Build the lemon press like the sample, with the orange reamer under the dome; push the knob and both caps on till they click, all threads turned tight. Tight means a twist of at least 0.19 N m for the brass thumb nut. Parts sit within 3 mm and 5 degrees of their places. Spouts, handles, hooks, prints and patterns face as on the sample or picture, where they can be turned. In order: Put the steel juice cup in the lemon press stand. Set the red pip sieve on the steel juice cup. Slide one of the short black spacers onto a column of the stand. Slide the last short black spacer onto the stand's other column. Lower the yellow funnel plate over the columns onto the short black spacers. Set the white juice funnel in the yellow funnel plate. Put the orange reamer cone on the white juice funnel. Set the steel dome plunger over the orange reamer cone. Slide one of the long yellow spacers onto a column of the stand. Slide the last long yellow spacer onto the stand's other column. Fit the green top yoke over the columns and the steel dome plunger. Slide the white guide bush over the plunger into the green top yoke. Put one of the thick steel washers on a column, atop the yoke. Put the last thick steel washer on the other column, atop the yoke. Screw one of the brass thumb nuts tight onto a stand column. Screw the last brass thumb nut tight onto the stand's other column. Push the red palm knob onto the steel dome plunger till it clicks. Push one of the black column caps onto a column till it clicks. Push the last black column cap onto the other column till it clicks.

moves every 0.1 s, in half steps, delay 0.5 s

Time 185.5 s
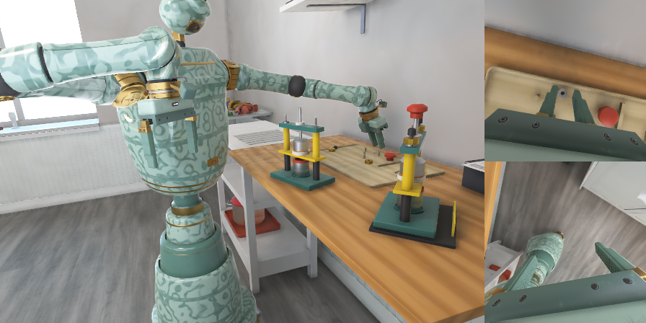C517 R459544410500600500446500416110e389494393 L631584551535593512530502404029e555521589

L493508502
L488518504
L492524504
L497520503
L500512500
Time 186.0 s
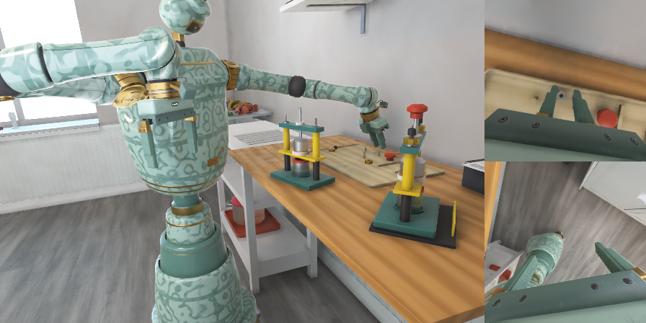C517 R459544410500600500446500416110e389494393 L631584551536593512530501404029e555521589

L500502500499502497500
hold
L497498501500500500471
hold
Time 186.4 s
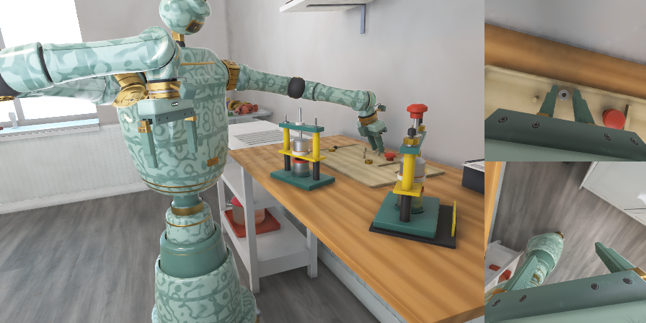C517 R459544410500600500446500416110e389494393 L630588552536593512529501404029e555522590

L500500500
hold
hold
hold
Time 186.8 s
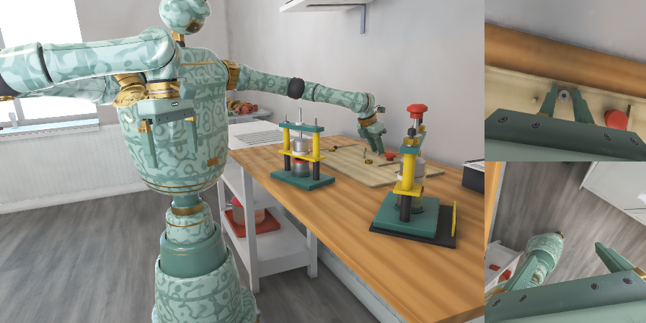C517 R459544410500600500446500416110e389494393 L629589552537592511529500404018e554523590

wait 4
L498478499
L490454492
L466442471500502500500
L442444448500506500500
L429448437500506500500e501478509
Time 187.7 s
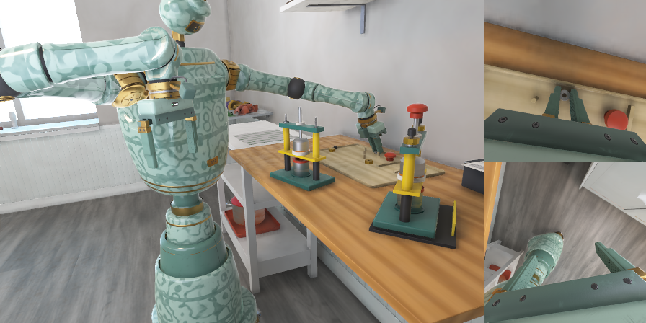C517 R459544410500600500446500416110e389494393 L630589552537592511529500404018e554523590

L426450434499506502500e505476498
L425450436501506503500
L425450436501506503500
L426450434499506502500
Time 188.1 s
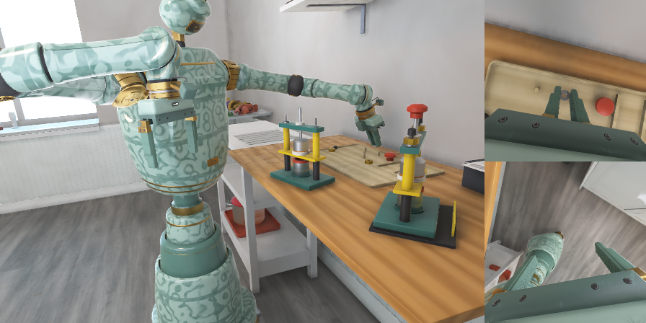C517 R459544410500600500446500416110e389494393 L623578546538592510527500404018e554519593

L426450432499506502500
L426450434500506500500
L426450434502506501500
L426450434501506503500
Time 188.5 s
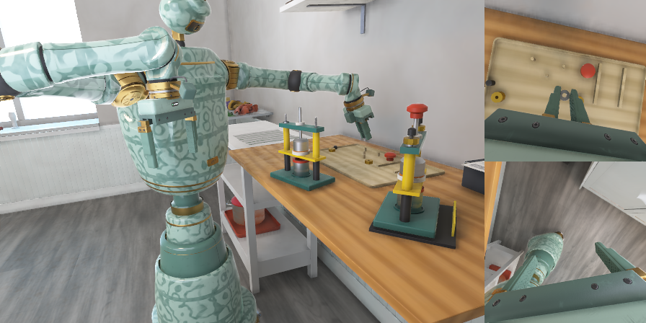C517 R459544410500600500446500416110e389494393 L607567532538592509523500403018e555514592

L426450434499506502500
L426450434500506500500
L426450434500506500500
L426448434499506502500
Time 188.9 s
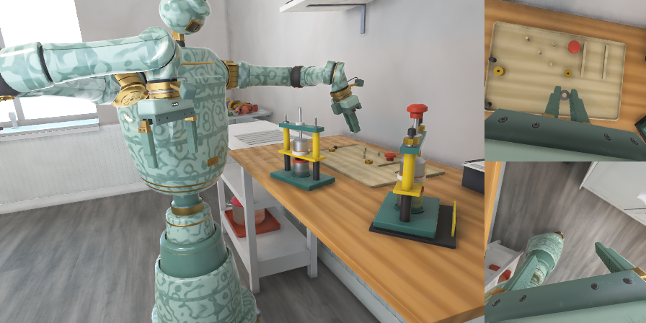C517 R459544410500600500446500416110e389494393 L592557518538592507519500402018e558509585

L427448436499506502500
L427450436500506500500
L427450436500506500500
L427452436499506502500
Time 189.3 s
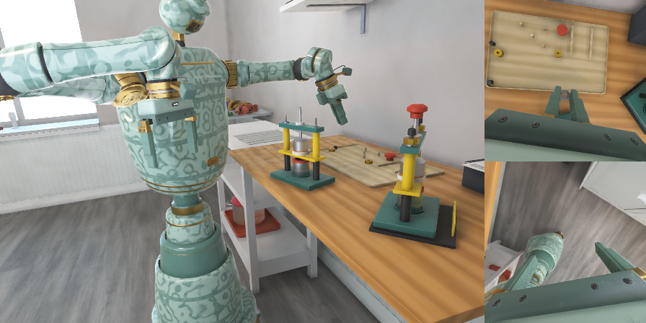C517 R459544410500600500446500416110e389494393 L576546503539592505514499401018e560501572

L430458439499506502500
L445482451
L463506468500502500500
L482516485
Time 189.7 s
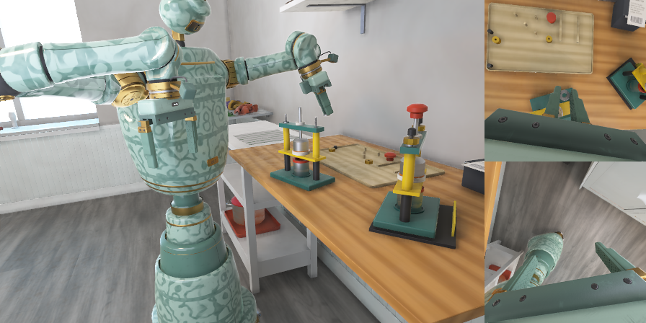C517 R459544410500600500446500416110e389494393 L561535489539592503510499400018e558489557

L495514496
hold
hold
hold
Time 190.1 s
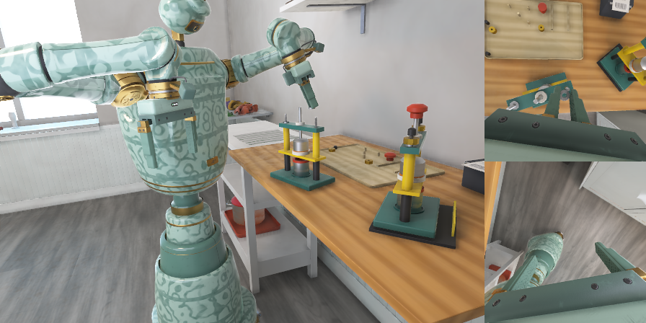C517 R459544410500600500446500416110e389494393 L549531478538592502507500400018e554482544

L500500500
hold
hold
hold
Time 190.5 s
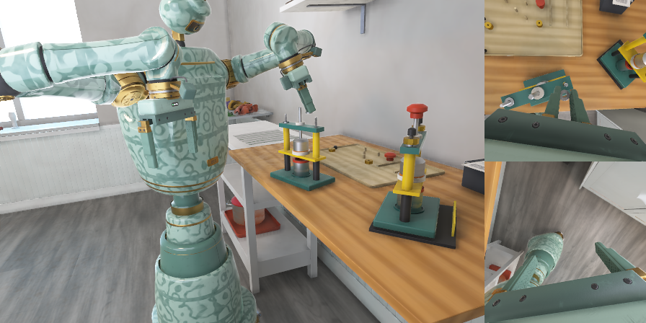C517 R459544410500600500446500416110e389494393 L548533478538592502507499400018e554483544

L502500501
L506502502
L510504501
L510504501
L510504501
L508504501
L508506501
L508506501
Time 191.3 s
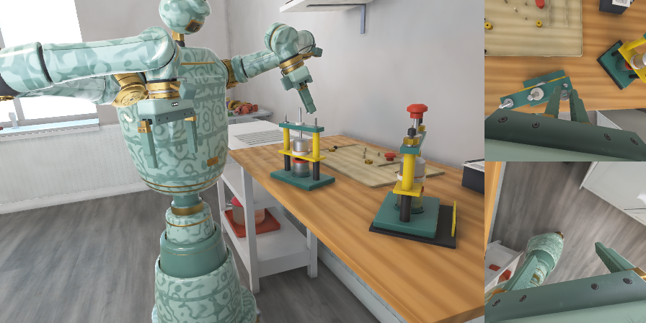C517 R459544410500600500446500416110e389494393 L549533478538592502507499400018e554484544

L508506501
L506506502
L504510501
L502510501
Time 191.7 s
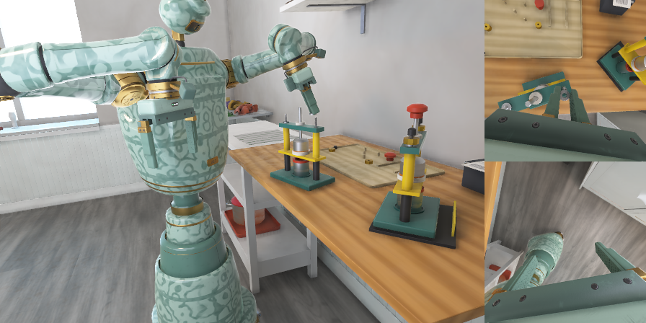C517 R459544410500600500446500416110e389494393 L551534478538592502507499400018e555486545

L500512500
L500510500
L497510501
L497510501
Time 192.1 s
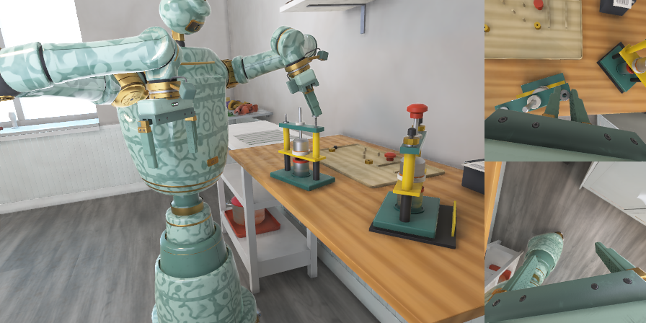C517 R459544410500600500446500416110e389494393 L553536478538592502507499400018e555488545

L499512502
L500512500
L500510500e503516499
L500510500
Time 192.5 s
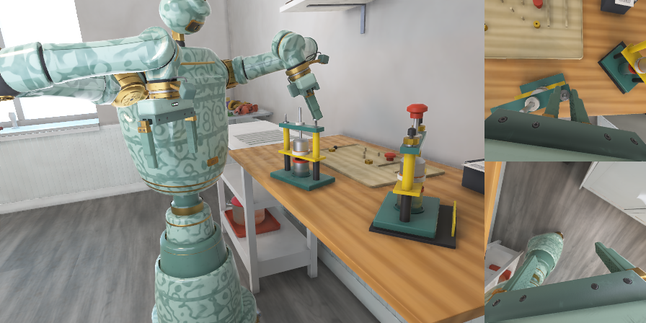C517 R459544410500600500446500416110e389494393 L553539478538592502507500400018e556489545

L499510502
L499510502
L499510502
hold
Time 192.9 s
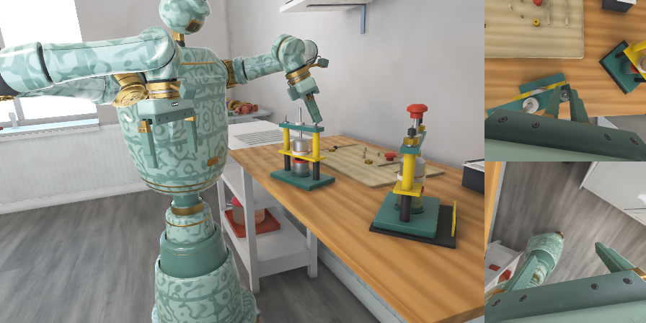C517 R459544410500600500446500416110e389494393 L553541478538592502507500400018e556492545

hold
L500500500
hold
hold
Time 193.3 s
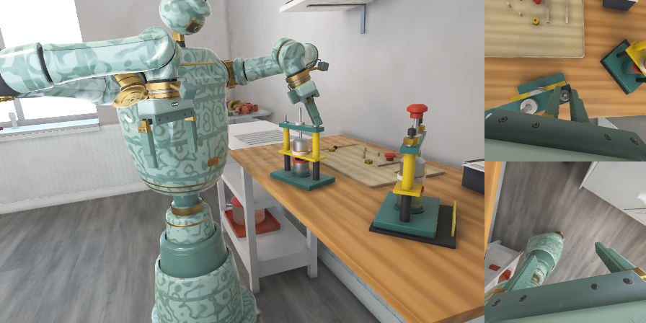C517 R459544410500600500446500416110e389494393 L553543478538592502507499400018e556494545

hold
hold
L500500500500500500511
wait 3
L499486502
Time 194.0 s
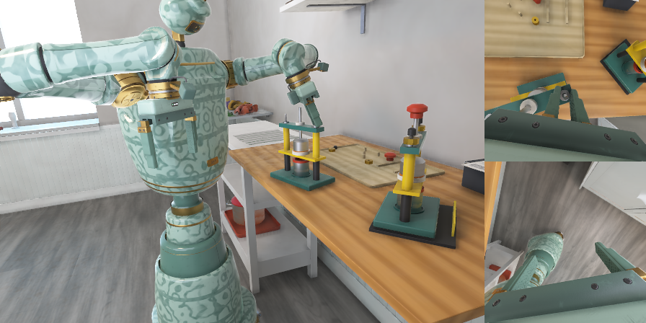C517 R459544410500600500446500416110e389494393 L553543478538592502507499400018e556493545

L501464504
L507456522499492502515
L516468550498478506500
L524492570499466508500
L530516578499462510500
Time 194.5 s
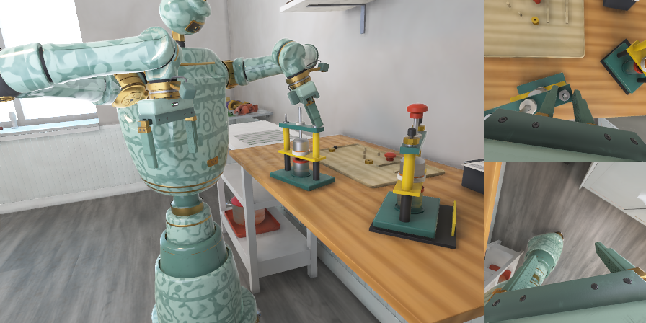C517 R459544410500600500446500416110e389494393 L553543478538592502507500400029e556493545

L530532578499462510500
L527536579497464509500
L527536579497464508500
L528536578497462508500e504530573
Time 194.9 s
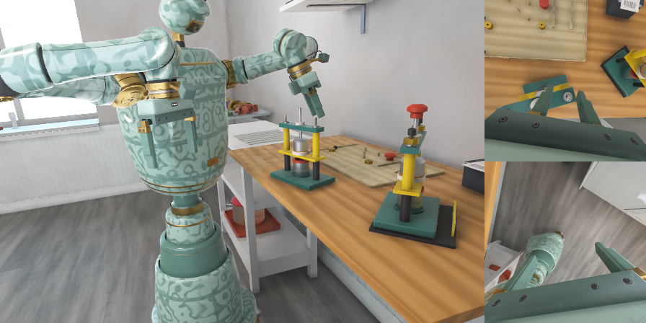C517 R459544410500600500446500416110e389494393 L555536485535593505518499402044e557486553

L529536576495462509500e499530576
L529538576495464509500e494526572
L528536578495464507500e489524573
L526536577494462506500
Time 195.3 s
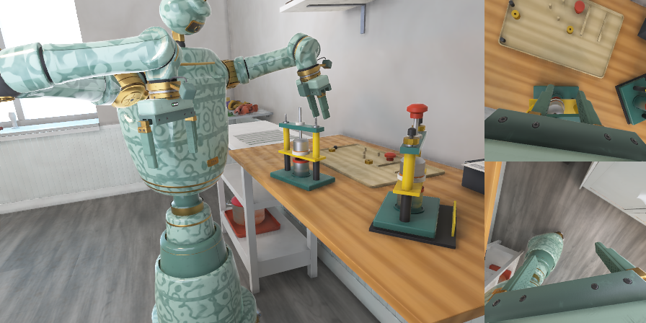C517 R459544410500600500446500416110e389494393 L562543502526596511544499410044e559490569

L529536574494462506500
L529536574494464504500
L529536576494464504500
L529536576492464504500
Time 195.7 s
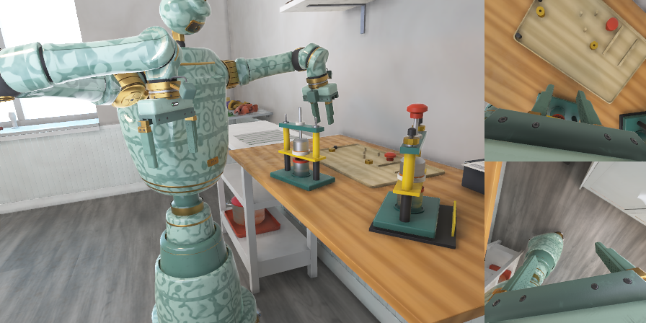C517 R459544410500600500446500416110e389494393 L568551518517598514567499426044e558496585

L529536574492462504500
L529536574490462503500
L532536573490464503500
L531534574491464501500
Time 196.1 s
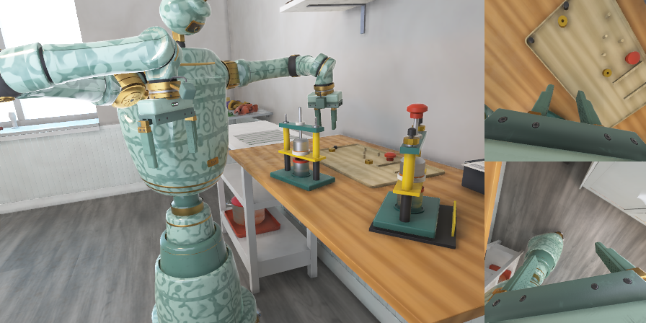C517 R459544410500600500446500416110e389494393 L574559535509599513585499447044e553501600

L529536574491464501500
L530540572491464501500
L527542562494468500500
L517544542496478499500
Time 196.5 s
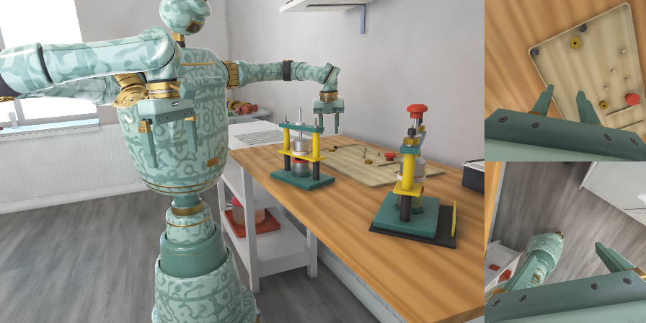C517 R459544410500600500446500416110e389494393 L580567551503600508596499473044e546505612

L509540522498490499500
L504526508498496499500
L500512500
L498504499
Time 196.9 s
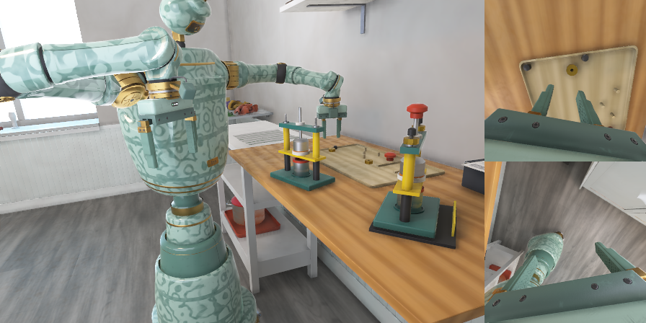C517 R459544410500600500446500416110e389494393 L587576567500600502600500500044e540507620

hold
hold
hold
hold
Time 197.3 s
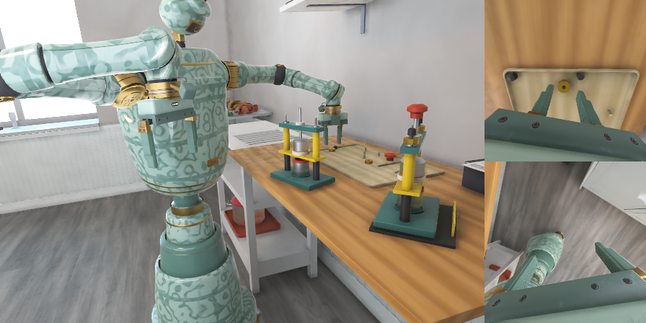C517 R459544410500600500446500416110e389494393 L589583571501600500600499508044e540508620

hold
L497512501502500501500
L496526501
L498530499
L498524499
L498514499
hold
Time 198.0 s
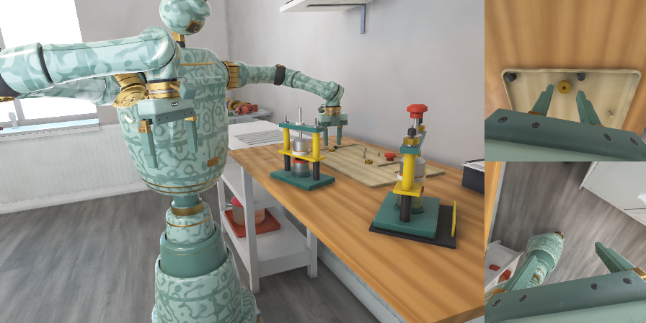C517 R459544410500600500446500416110e389494393 L589584571501600500600499507044e540508620

hold
L499498502500498500460
L499498502500498500460
L500498500500500500460
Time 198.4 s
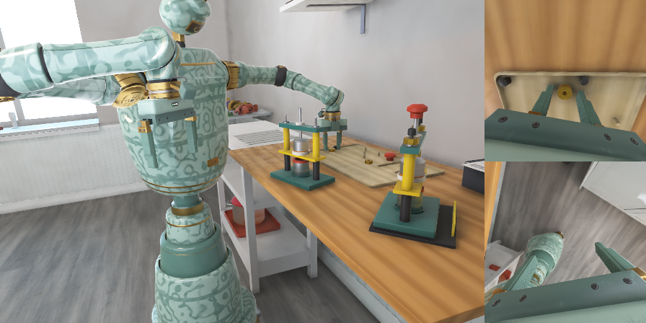C517 R459544410500600500446500416110e389494393 L588589571500600501600500507044e541509619

L500500500501500498490
L500500500501500498490
L500500500500500500490
hold
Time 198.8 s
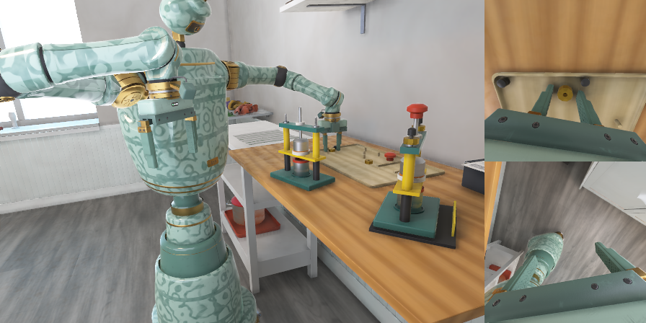C517 R459544410500600500446500416110e389494393 L588590571500600501600500508028e541509619

hold
hold
hold
L496476499
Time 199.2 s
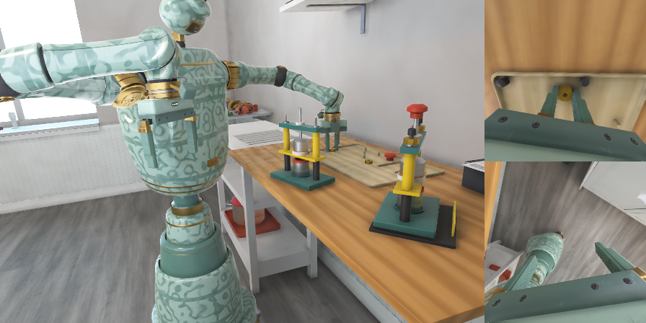C517 R459544410500600500446500416110e389494393 L588590571501600501600499508027e541509619

L491450490
L473436467500498500500
L454436444499494502500
L446436430499492502500
L445438428500492500500e517482481
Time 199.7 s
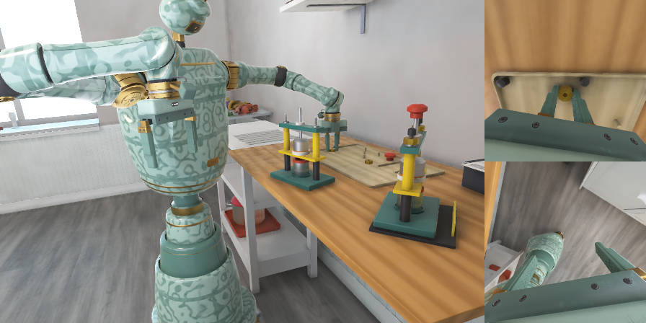C517 R459544410500600500446500416110e389494393 L588588571501600501600499508027e540509619

L442438429500492500500
L440438428499492502500
L441438426499492502500
L443438427499492502500
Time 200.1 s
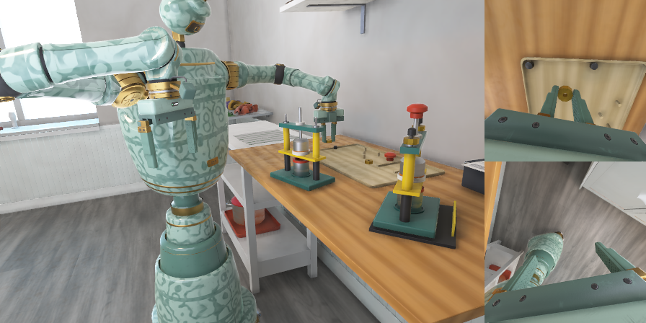C517 R459544410500600500446500416110e389494393 L580574560501600500599499512027e540507619

L443438427499494502500
L443438427499494502500
L442438429500492500500
L442438429500492500500
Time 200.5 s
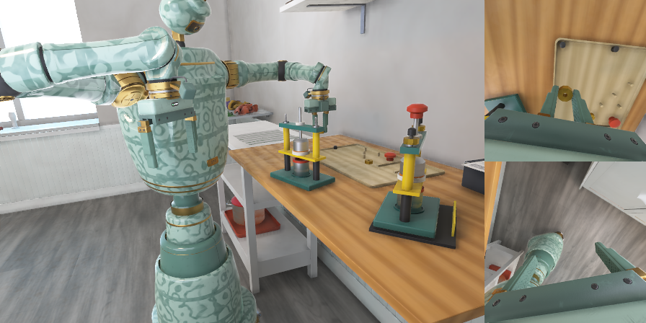C517 R459544410500600500446500416110e389494393 L568561545502600500598498518027e545503613

L442438429499492502500
L444440430499492502500
L444442430499494502500
L445446432499494502500
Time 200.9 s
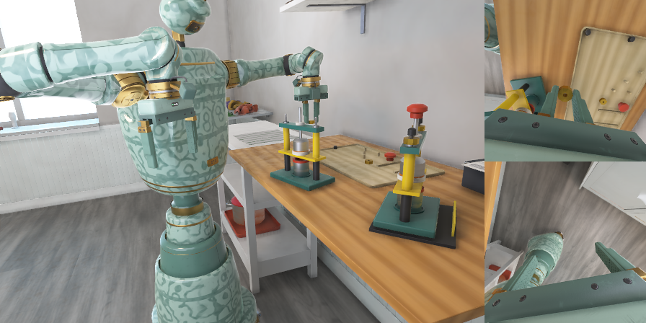C517 R459544410500600500446500416110e389494393 L556548529501600500597499523027e552496601

L456472444498494499500
L469498462498496499500
L485512482
L498512495
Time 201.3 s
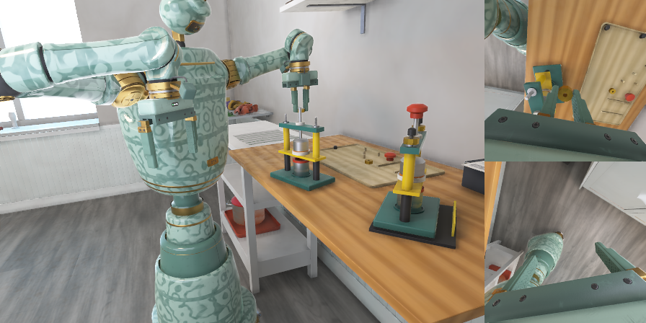C517 R459544410500600500446500416110e389494393 L544535513501600500596499529027e556484585

L500508500
hold
hold
hold
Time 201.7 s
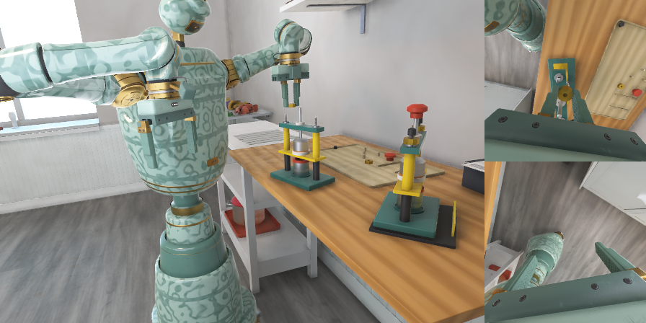C517 R459544410500600500446500416110e389494393 L537533504501600500595499532027e556480574

hold
hold
hold
L497500503
L492502504
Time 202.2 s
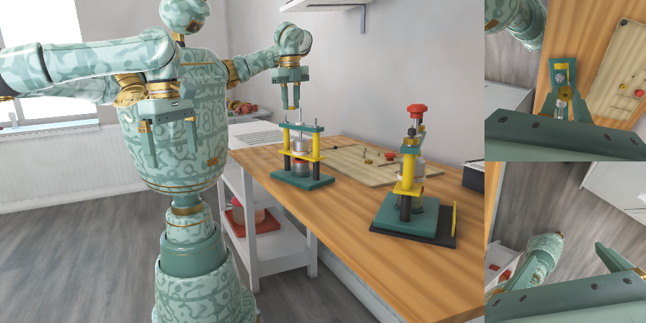C517 R459544410500600500446500416110e389494393 L537534504501600499595499532027e557481574

L490504503
L490504503
L490504503
L490504505
L488506504
L488506504
